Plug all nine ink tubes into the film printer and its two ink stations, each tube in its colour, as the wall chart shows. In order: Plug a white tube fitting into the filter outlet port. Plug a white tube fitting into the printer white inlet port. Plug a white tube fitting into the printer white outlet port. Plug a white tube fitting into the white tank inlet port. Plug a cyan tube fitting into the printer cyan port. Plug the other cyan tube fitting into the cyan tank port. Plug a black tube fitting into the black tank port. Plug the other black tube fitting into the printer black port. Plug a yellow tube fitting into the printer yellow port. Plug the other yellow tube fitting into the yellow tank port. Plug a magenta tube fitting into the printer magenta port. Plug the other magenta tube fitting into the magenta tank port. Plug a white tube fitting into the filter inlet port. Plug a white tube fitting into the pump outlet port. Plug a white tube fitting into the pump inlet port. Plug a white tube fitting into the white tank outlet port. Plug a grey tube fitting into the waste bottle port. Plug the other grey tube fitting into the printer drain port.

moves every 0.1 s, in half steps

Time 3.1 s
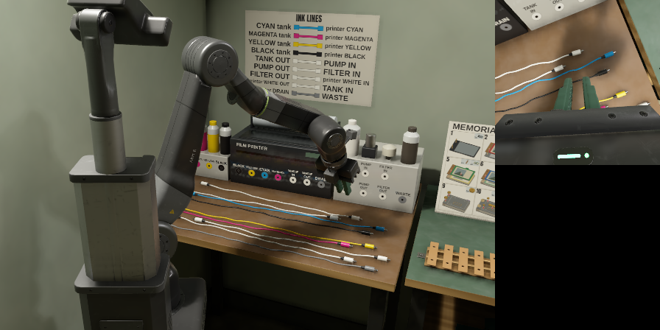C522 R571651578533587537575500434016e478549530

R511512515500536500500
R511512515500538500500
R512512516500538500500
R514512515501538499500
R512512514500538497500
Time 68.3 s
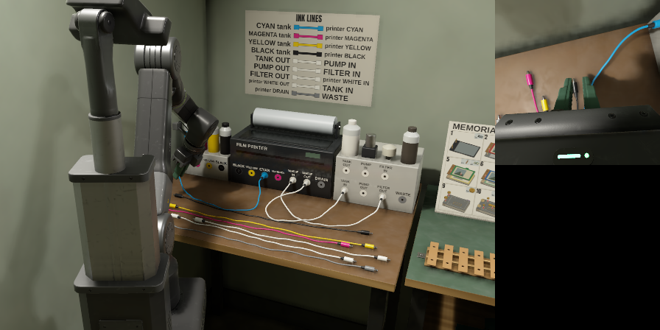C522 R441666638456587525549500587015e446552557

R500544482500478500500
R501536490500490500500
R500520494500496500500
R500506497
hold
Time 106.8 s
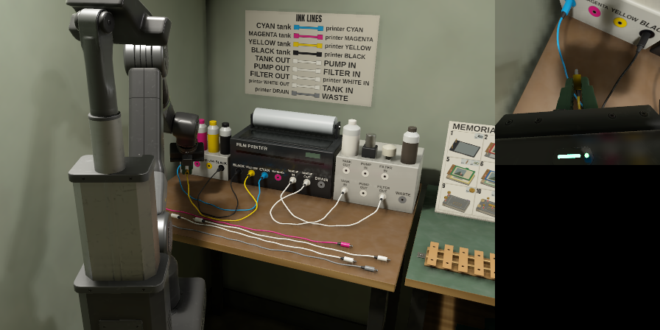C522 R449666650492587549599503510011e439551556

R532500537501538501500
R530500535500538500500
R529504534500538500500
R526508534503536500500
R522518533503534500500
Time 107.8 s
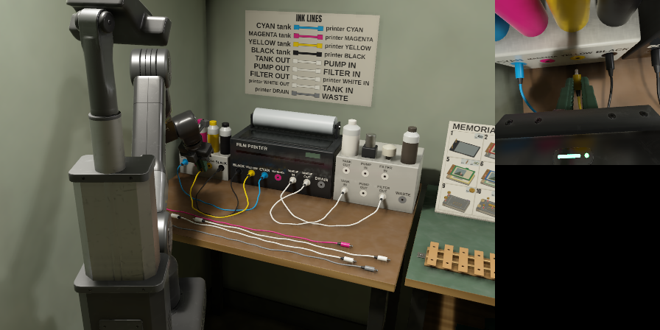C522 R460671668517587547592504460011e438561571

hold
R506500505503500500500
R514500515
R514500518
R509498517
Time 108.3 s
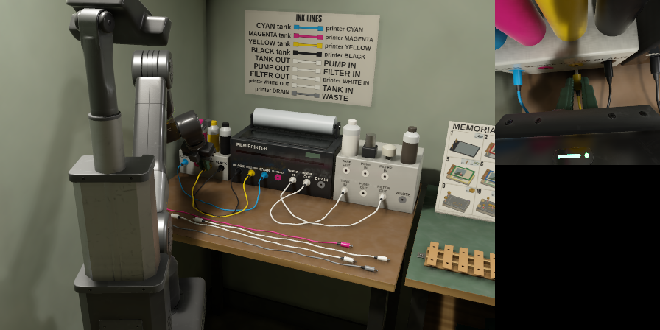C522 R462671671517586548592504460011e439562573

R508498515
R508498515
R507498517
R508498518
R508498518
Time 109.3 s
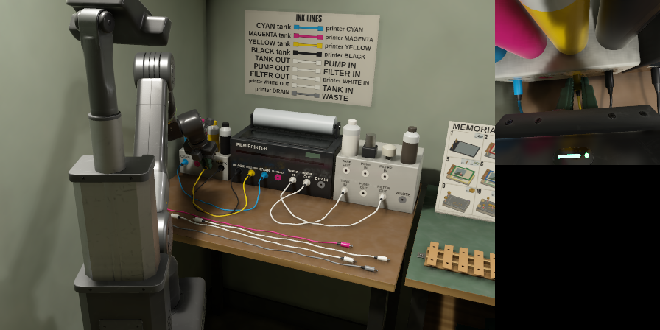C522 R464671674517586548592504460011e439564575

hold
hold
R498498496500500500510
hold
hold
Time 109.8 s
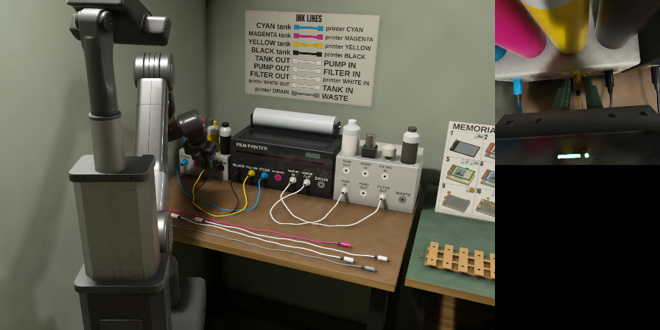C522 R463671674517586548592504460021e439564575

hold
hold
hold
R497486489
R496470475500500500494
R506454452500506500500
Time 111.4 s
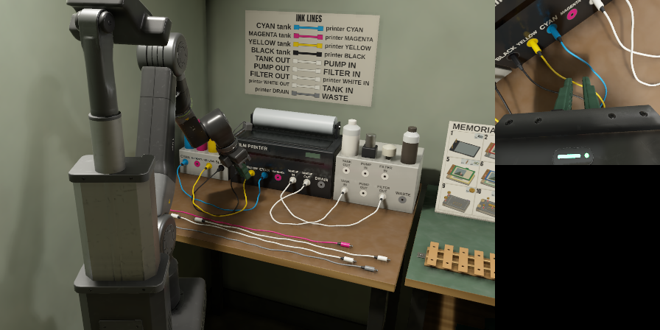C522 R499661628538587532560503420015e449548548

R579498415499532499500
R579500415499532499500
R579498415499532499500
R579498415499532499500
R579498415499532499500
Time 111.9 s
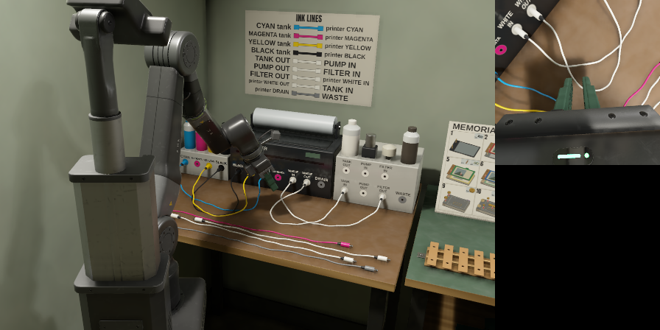C522 R523661604547587517531502405015e456546542

R579498415499532499500
R576498415499532499500
R576500415499532499500
R576500415499532499500
R578502417499532499500
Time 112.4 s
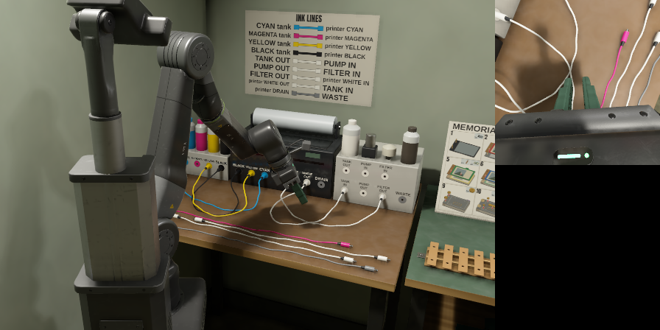C522 R544661581550587502502501400015e464547537

R578506417499534499500
R577514418499534499500
R574524418499534499500
R570536426499534499500
R562544435499532499500
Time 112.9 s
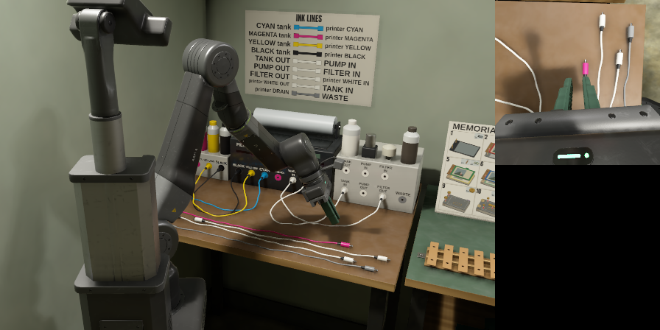C522 R563666561548587487474500404015e478551538

R542544457499522499500
R519536479500510500500
R504520496
hold
hold
R499500499
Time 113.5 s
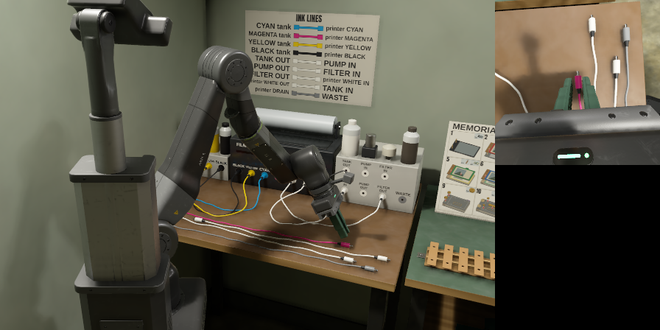C522 R568674556546587482464500407015e486555540

hold
R499508499
R499516499
R499524499
R500526500
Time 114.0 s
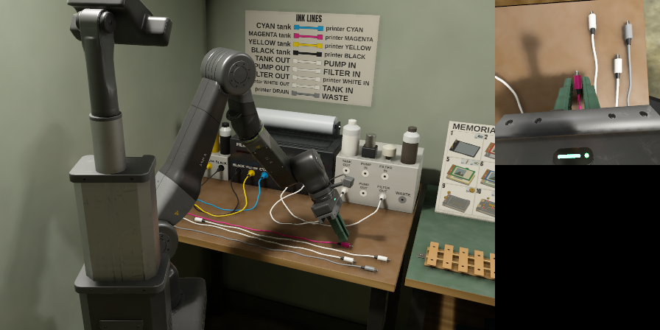C522 R569678555546587482464500407015e488557541

R499524499500502500500
R499518499
R499508499
hold
hold
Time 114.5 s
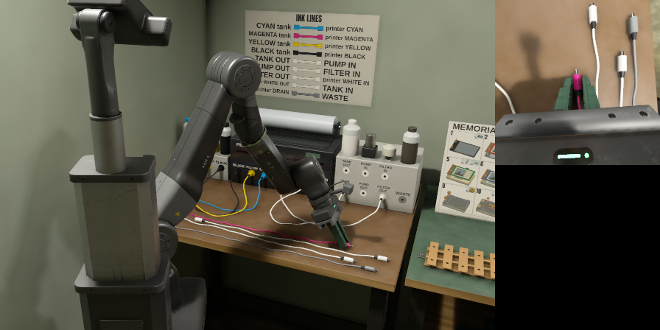C522 R569682555546587482463500407015e491559542

R497500500500500500485
hold
hold
R499498499
hold
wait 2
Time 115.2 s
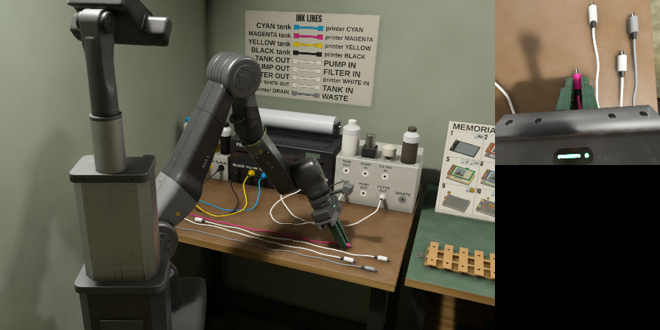C522 R569682555546587482463500407011e491559542

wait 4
R499498501
hold
hold
hold
R499482499
R496464502500496500500
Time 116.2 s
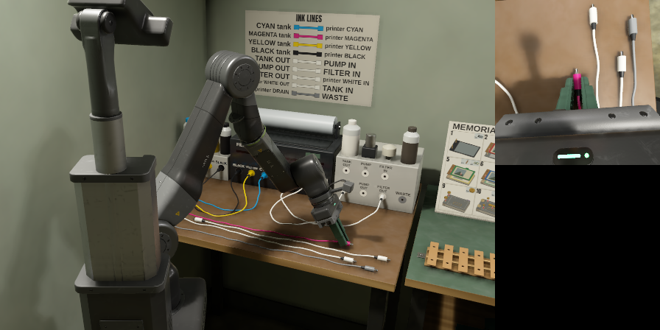C522 R569680556546587482463500407011e490559542

R487440515500488500500
R478426531499476499500
R468430547500468497500
R462444557500464500500
R459460566501462501500
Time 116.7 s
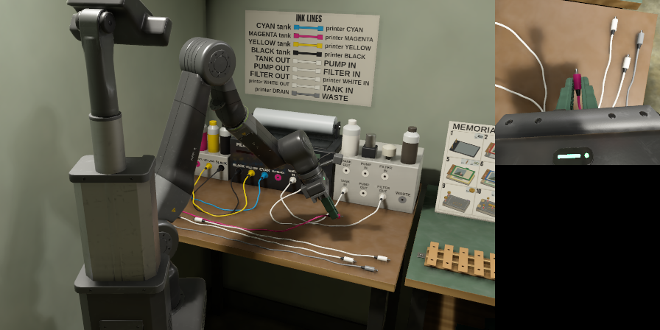C522 R561663567550586494489500401011e476550537

R454474572501462501500
R450486576500462500500
R449496581500462500500
R448498582500462500500
R448498582500462500500
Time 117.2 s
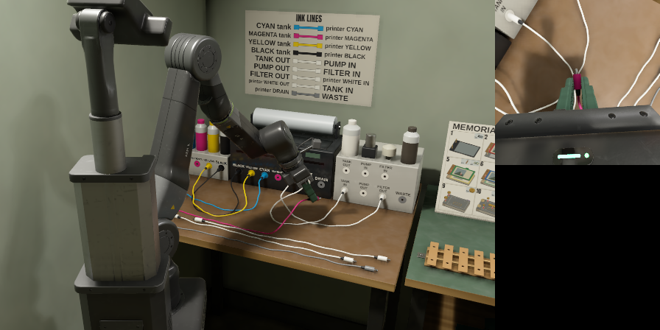C522 R548661588549586511524499403011e468548539

R448498582501462501500
R446500581501462501500
R446500581501462501500
R446498581500462500500
R446498581500462500500
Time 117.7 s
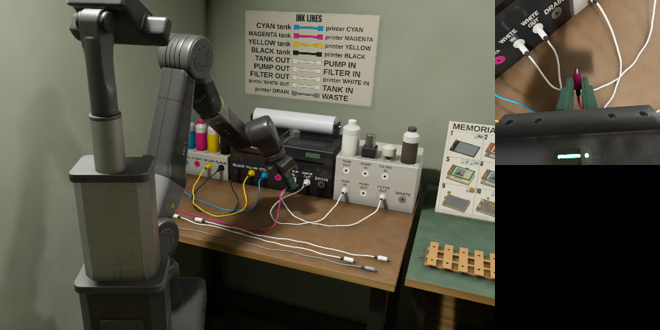C522 R535661608543587526553499415011e463549544

R445500579501462501500
R445500579501462501500
R446500578500462500500
R456508573500462500500
R468522565501462501500
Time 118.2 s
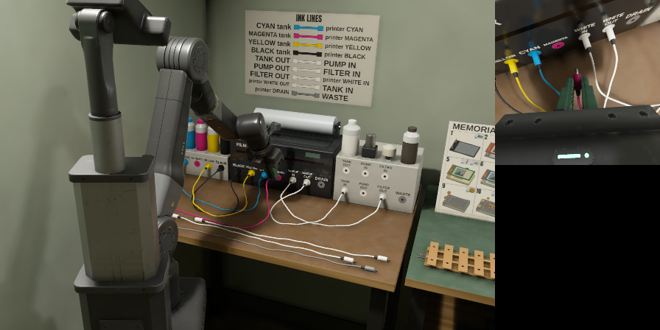C522 R521663631529587541582500442011e461551551

R487538550501464501500
R502546540500468500500
R512534532500478500500
R511516526500490500500
R506502514
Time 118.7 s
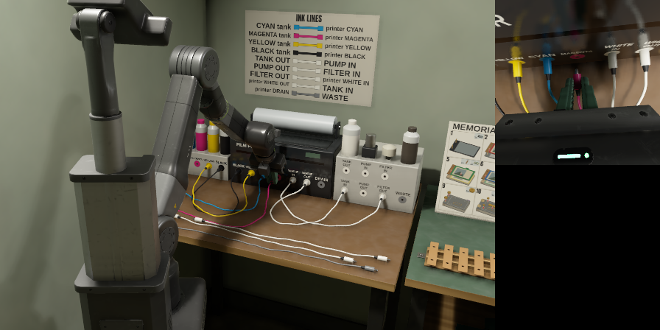C522 R522671642520587546592500460011e466558561

hold
hold
hold
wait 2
R505498507
R512498514
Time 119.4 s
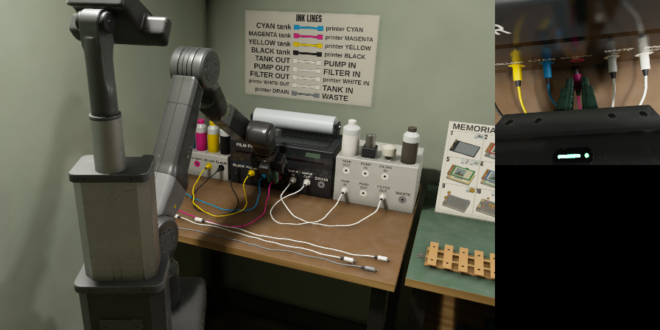C522 R523671643520587546592500460011e467559562

R512498516
R508498515
R505498515
R506496514
R507498517
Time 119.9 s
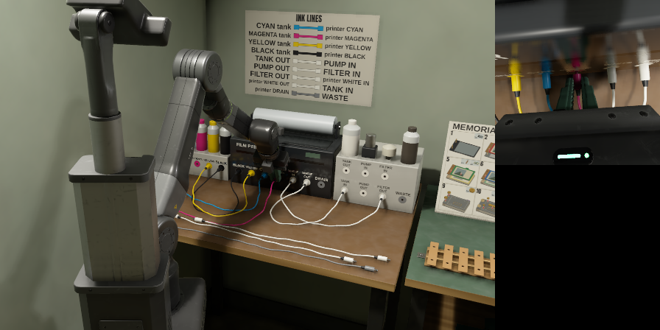C522 R525671646520587545592500460011e468561564

R508498518
R508498518
R506498514
R500498503
R497498497
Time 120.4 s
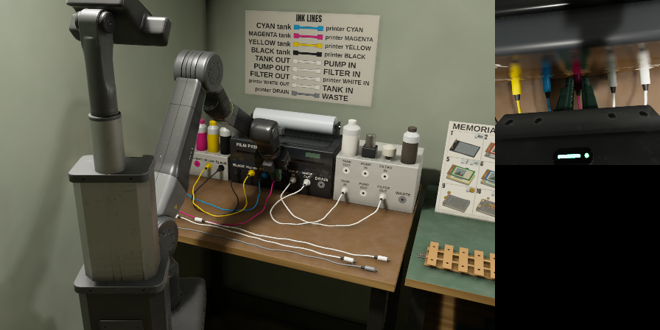C522 R525671647520587545592500460011e469561565

R498498496
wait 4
R498496496
hold
hold
R498496493500500500510
hold
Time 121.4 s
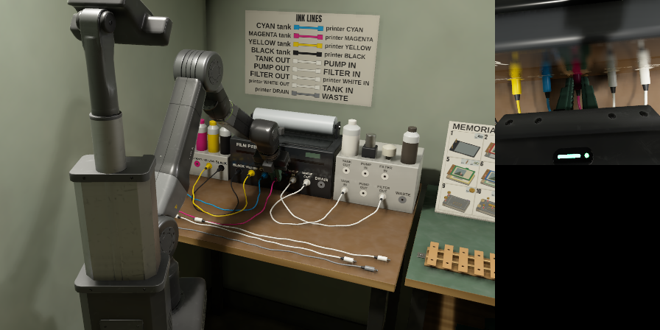C522 R525671647520587546592500460015e468561565

hold
R499496499
hold
hold
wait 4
R497498500
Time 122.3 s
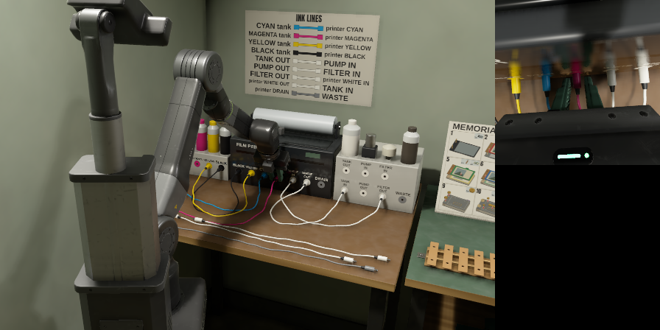C522 R525671647520587546592500460021e468561564

hold
hold
hold
R495484488
R486470477500498500494
R463454464500490500500
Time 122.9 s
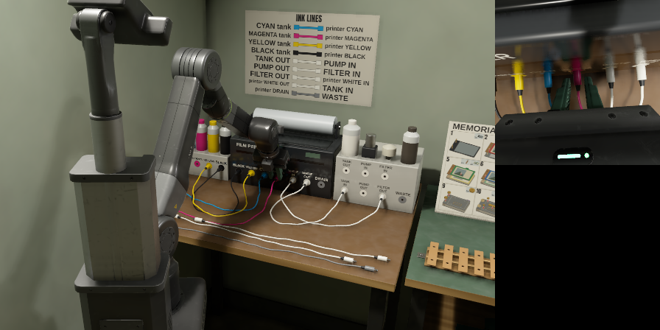C522 R524668645520587546592500460021e467559562

R438450458500480500500
R422462464501472499500
R414484473500464500500
R408498479499462501500
R407498481499462501500
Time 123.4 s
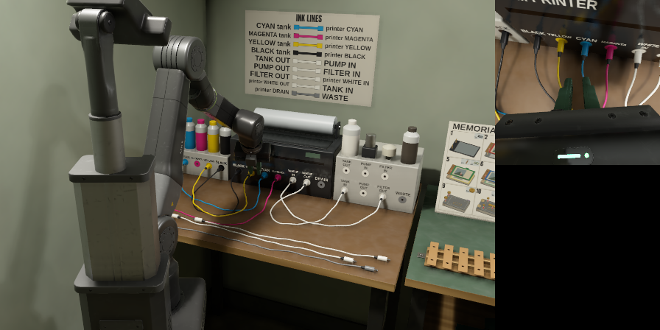C522 R504661636507587550599500486015e458550550

R408498482500460500500
R410498481500460500500
R408500479499460501500
R410498481500460503500
R410498481500462503500
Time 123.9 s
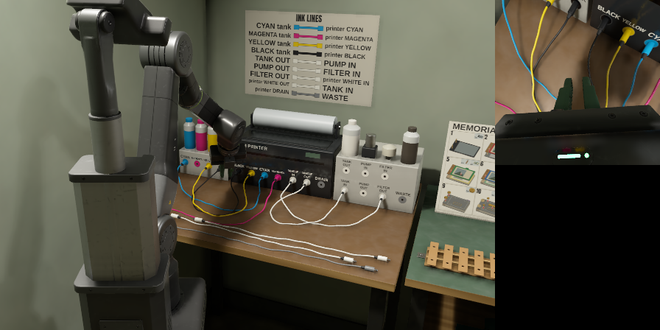C522 R482661632491587549598500519015e452546543

R410498481500462500500
R410500478500460500500
R410498478500460500500
R410498478499462501500
R410498478499462501500
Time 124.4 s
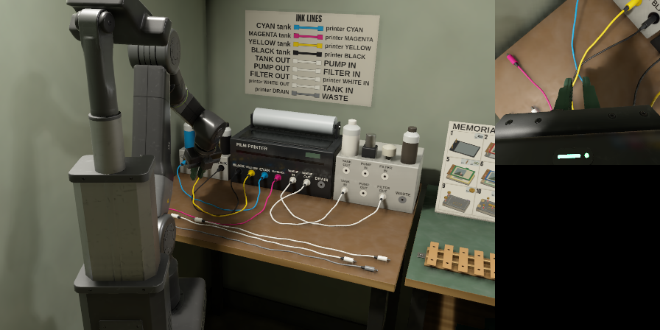C522 R455661626473587542583500555015e446544539

R412500478501460501500
R415504477501460501500
R417508479499462501500
R418512480499462501500
R425516481500462500500
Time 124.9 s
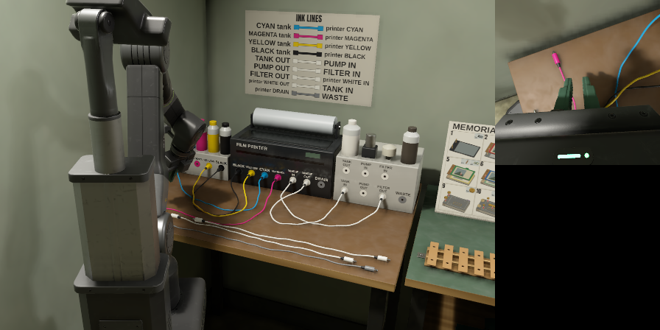C522 R432662620459587529558500581015e441544540

R434520484500464500500
R450518487499474501500
R467514492499484501500
R486506495501492501500
hold
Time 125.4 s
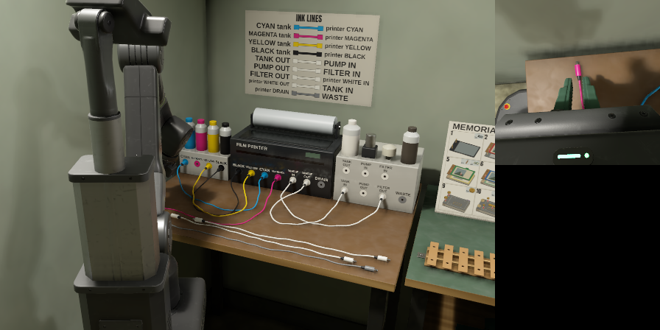C522 R421667618454587520539500592015e438546544

hold
R501498499500500500500
R499500499
R490510505500498500500
R481524509500496500500
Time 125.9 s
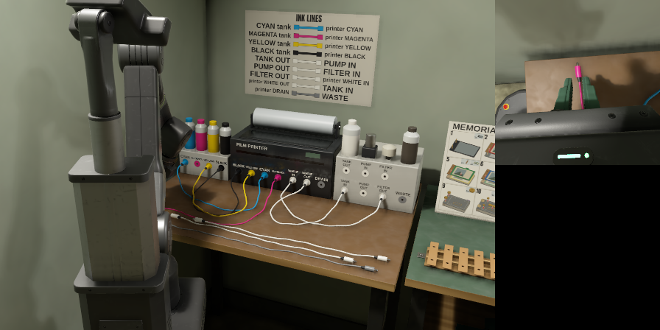C522 R419668618454587519538500592015e438546545

R472538513500494500500
R471544511500494500500
R479542508500494500500
R492534503
R499530499
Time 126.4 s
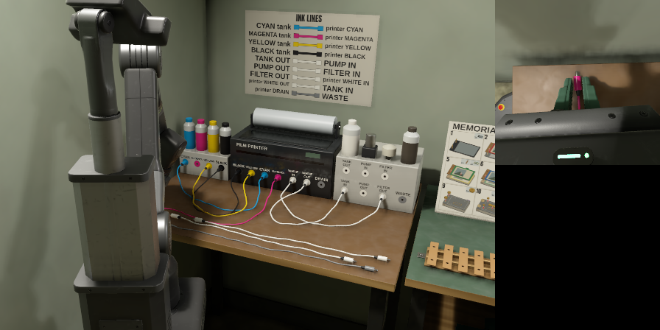C522 R414679621453587517534500594015e435551556

R501526499
R500514497
hold
hold
R501498499500500500485
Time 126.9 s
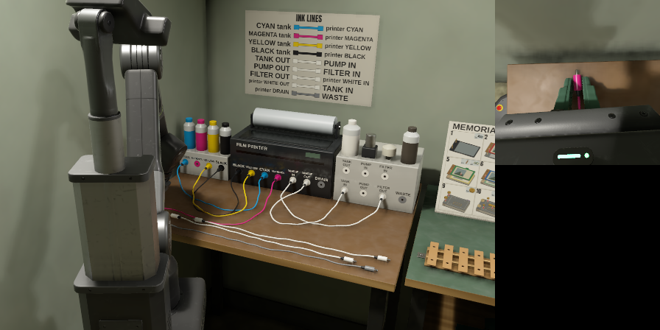C522 R414682621453587517534500594015e435553559

hold
hold
hold
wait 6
R501500499
hold
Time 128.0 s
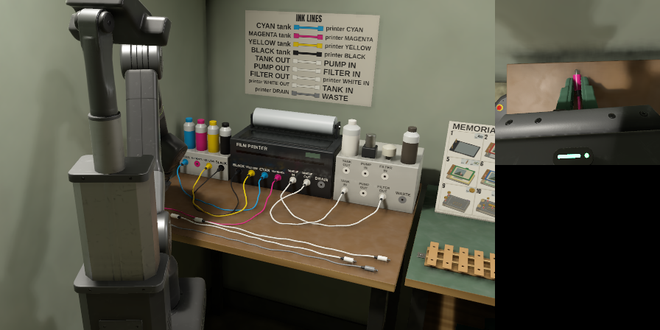C522 R414682621453587517534500594011e435553559

hold
R501484499
R503464500500502500500
R506442505500512500500
R511430515497524500500
R515432522496532502500
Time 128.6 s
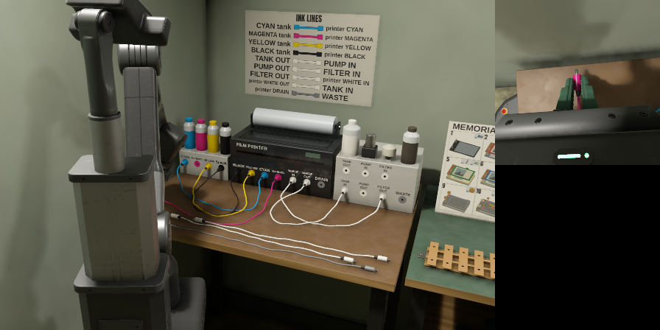C522 R416671623455587520543501590011e436549550

R518444527494534503500
R522458533496536504500
R524472536497538503500
R527484538497538503500
R528492541496536504500
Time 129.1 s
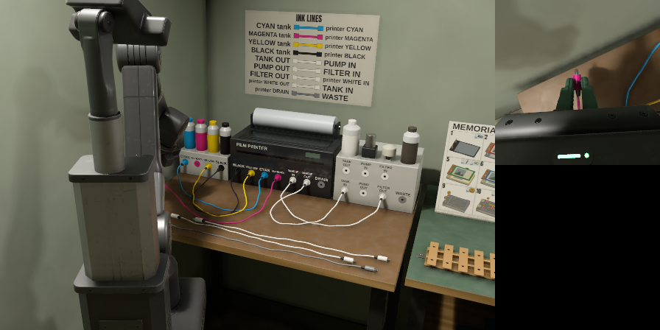C522 R422661632461586531570506571011e437546545

R529498542496536504500
R529500542496536504500
R529500540499536504500
R529500540499538504500
R530498541499538504500
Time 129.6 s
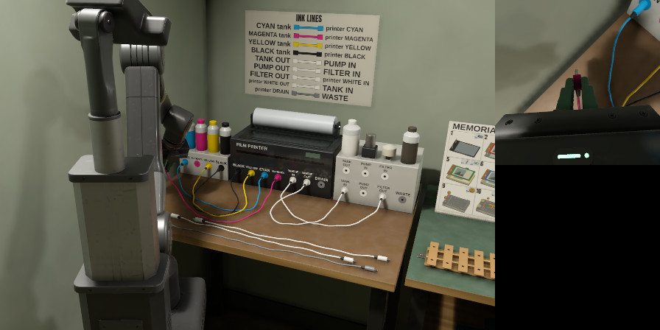C522 R430661643469586541590512543011e437549550

R530498541497536506500
R529498540499536507500
R529498540500536506500
R529498540499536504500
R529498540499538504500
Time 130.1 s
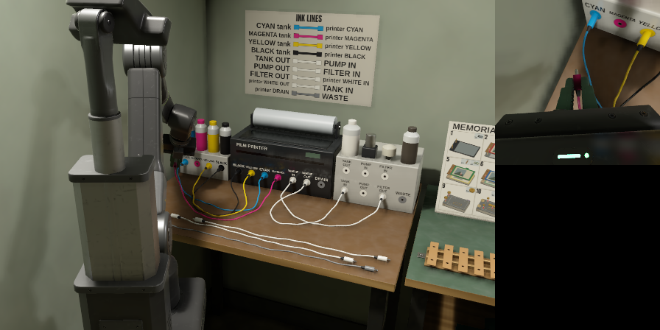C522 R438661655479585548598518510011e438551556

R529498540502538504500
R529502540503536506500
R527512538502536504500
R526524537500538503500
R520536534501536501500
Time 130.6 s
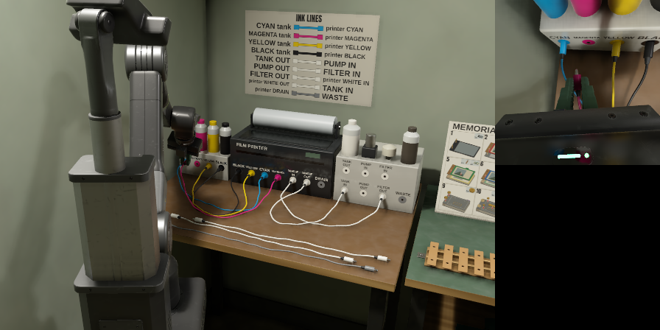C522 R445664666493585552595522476011e437556564

R514542532503530500500
R513532528503520500500
R513516525501510501500
R509504514500504500500
hold
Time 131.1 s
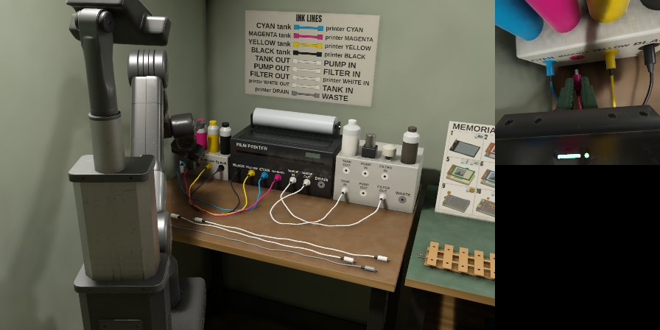C522 R449671673502584554589523461011e436562572

hold
hold
R506498508
R512498516
R514498518
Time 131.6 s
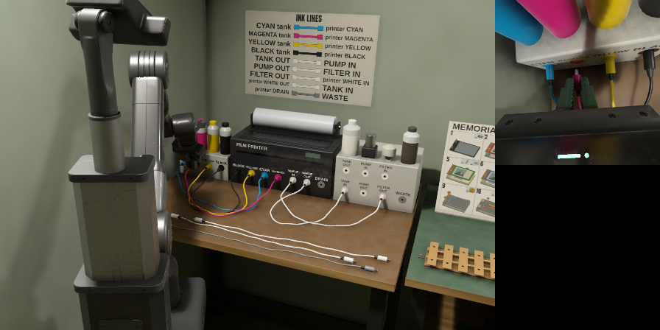C522 R450671675502585553589522461011e436563573

R509496517
R508498515
R508500515
R508498518
R508498521
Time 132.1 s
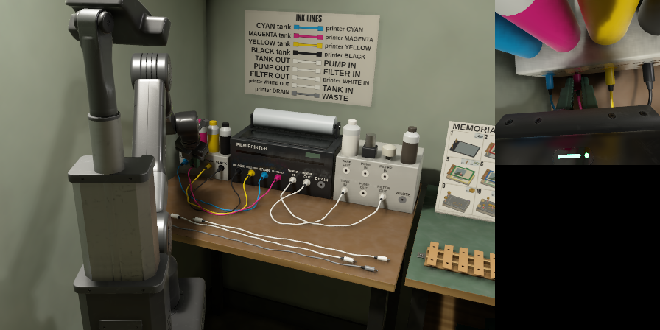C522 R452671678502585552589522461011e437565576

hold
hold
R502498504
R500498497
R498498496
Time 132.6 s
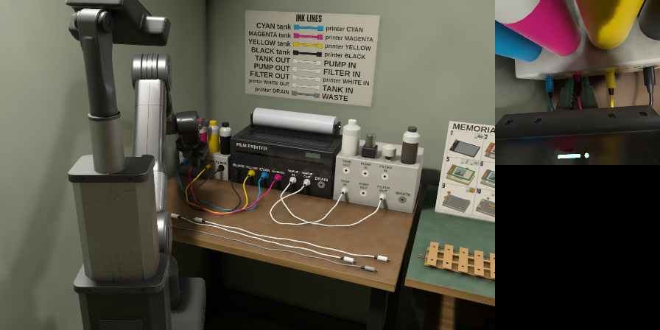C522 R452671679502585553589523461011e437565576

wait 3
R500496497
R498496496
hold
hold
R498496496500500500510
hold
hold
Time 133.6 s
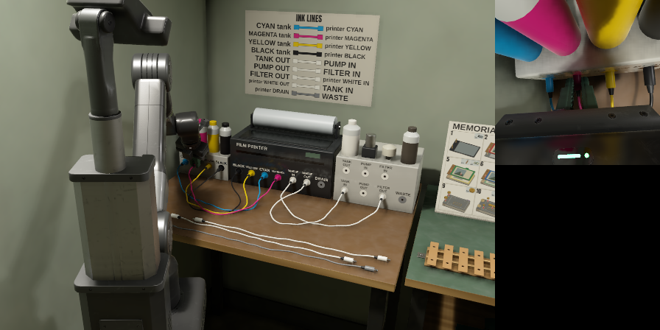C522 R452671679502584554589522461011e437565576

hold
hold
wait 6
R501498499
hold
hold
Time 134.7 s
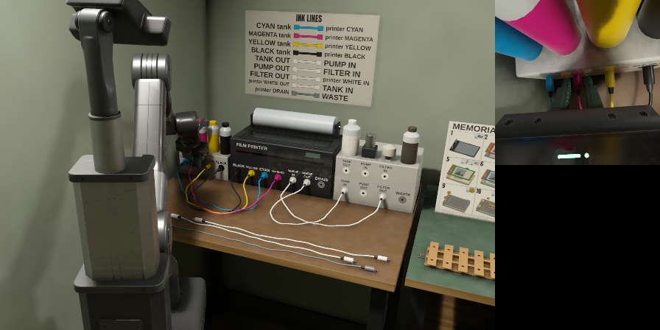C522 R452671679502584553589522461021e437564576

R500498500
hold
R500498497
R497486489
R496470475500502500494
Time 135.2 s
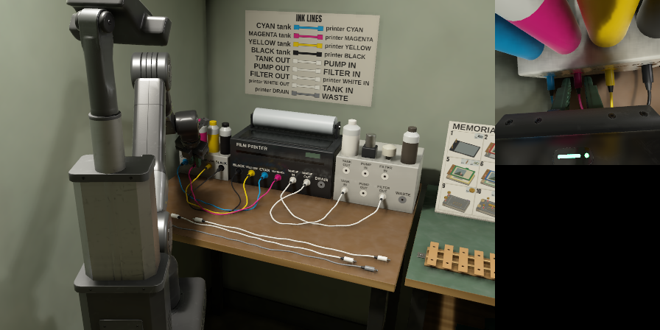C522 R452670678502584553589522461021e437564575

R507454450500506500500
R525452428499512499500
R552466418500518497500
R574486418498524496500
R585496421497526497500
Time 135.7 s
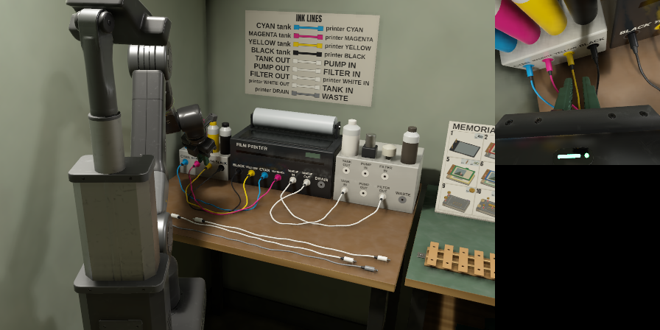C522 R464661659512585552583521448015e440553560

R585498421496526496500
R586498419497526494500
R586500419497526494500
R586500419497526497500
R584498419497528497500
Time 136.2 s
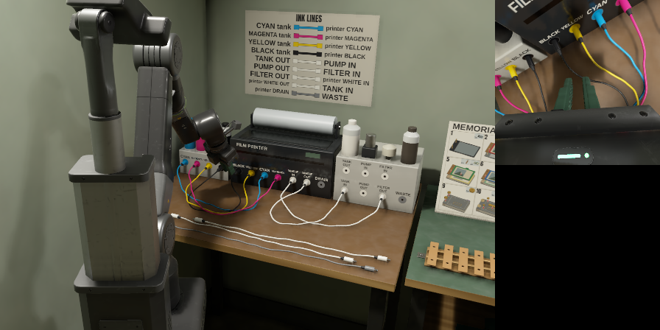C522 R487661637526586545568517429015e446549550

R584498419496528496500
R585498418496526496500
R585500418496526496500
R584498419496526496500
R584498419496526496500
